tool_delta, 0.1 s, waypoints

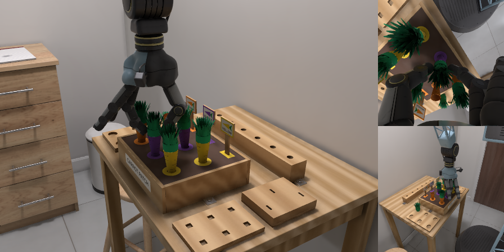R -82 334 729, 0 100 0, -99 0 17, 30, tips 0 -29 176, 30 118 163, 0 24 178, -30 113 166. Camera 472, 0 42 91, 100 0 0

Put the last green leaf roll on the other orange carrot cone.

R500500500500500500513t500493500i500503498m500508500r500505496
